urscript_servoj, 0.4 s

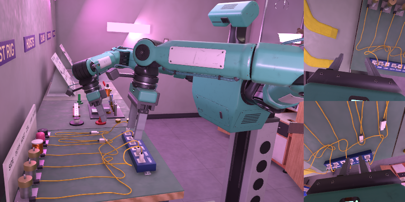R joints 97 30 -97 85 -63 93 -110, 584 -112 126, -35 12 -93, -26 -97 -3, 28. L joints 120 50 -109 106 -77 82 -133, 585 259 219, 15 -2 -99, -11 -99 1, 70. Torso joints 589. Base. Camera 811 878 480, -39 -88 -26, -92 39 6
servoj([1.6882, 0.5181, -1.6866, 1.4903, -1.0992, 1.6227, -1.9207]) # right
rq_move(191) # right
servoj([2.0919, 0.8785, -1.9083, 1.8561, -1.3525, 1.4378, -2.3242]) # left
rq_move(93) # left
set_torso([0.589])
set_base([0.000, 0.000, 0.0000])

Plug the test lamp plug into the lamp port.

servoj([1.5666, 0.4710, -1.7040, 1.1870, -0.9544, 1.7976, -2.1188]) # right
servoj([2.0866, 0.8795, -1.9115, 1.8598, -1.3581, 1.4315, -2.3219]) # left
set_torso([0.593])
set_base([0.000, 0.000, 0.0004])
